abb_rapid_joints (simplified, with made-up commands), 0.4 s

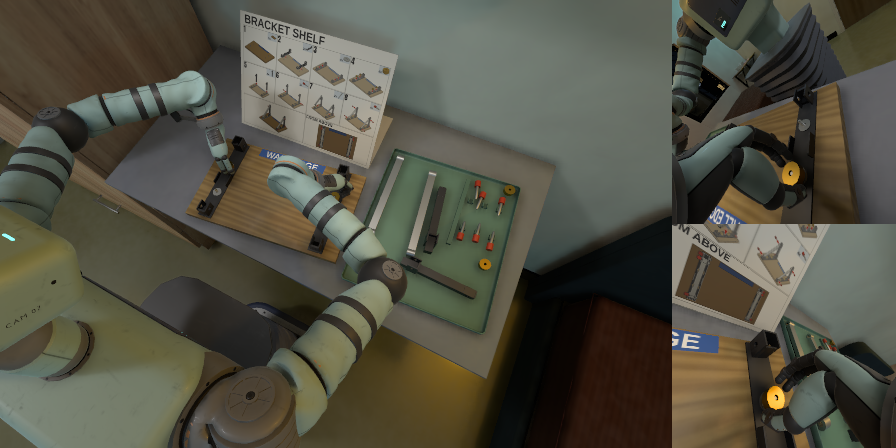R joints 65 28 -62 93 79 -137 158, 531 -92 45, -1 -1 -100, 75 -66 0, 32, tips 13 17 104, 20 62 105, 5 61 105. L joints 70 55 -71 73 151 -100 -73, 489 223 44, 0 1 -100, 65 76 0, 32, tips 13 -17 104, 20 -62 105, 5 -62 105. Torso joints 231. Base. Camera 194 -315 833, 31 22 -92, 45 -89 -5
T_ROB_R: MoveAbsJ [65.4,28.0,-61.6,93.1,79.4,-136.7,158.0], v10, fine, tool0;
T_ROB_R: g_MoveTo 32.3;
T_ROB_R: Set_thumb [12.9,16.6,104.3];
T_ROB_R: Set_index [20.4,61.8,105.3];
T_ROB_R: Set_middle [5.0,61.4,104.9];
T_ROB_L: MoveAbsJ [70.4,54.5,-70.7,73.0,150.8,-100.5,-73.1], v10, fine, tool0;
T_ROB_L: g_MoveTo 32.5;
T_ROB_L: Set_thumb [13.0,-16.8,104.3];
T_ROB_L: Set_index [20.1,-61.7,105.0];
T_ROB_L: Set_middle [5.4,-62.1,104.6];
Set_torso [231.4];
Set_base [0.0,0.0,0.0];

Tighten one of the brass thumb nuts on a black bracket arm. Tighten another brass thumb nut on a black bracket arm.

T_ROB_R: MoveAbsJ [62.5,40.8,-62.9,104.3,59.9,-96.3,104.4], v150, fine, tool0;
T_ROB_R: Set_thumb [13.2,16.7,104.2];
T_ROB_R: Set_index [20.4,61.0,105.3];
T_ROB_R: Set_middle [4.9,60.6,104.9];
T_ROB_L: MoveAbsJ [68.3,57.3,-69.2,76.5,148.2,-92.5,-69.2], v40, fine, tool0;
T_ROB_L: Set_thumb [13.2,-16.9,104.4];
T_ROB_L: Set_index [20.1,-61.7,104.9];
T_ROB_L: Set_middle [5.4,-62.0,104.7];
Set_torso [232.6];
Set_base [0.0,0.1,0.0];
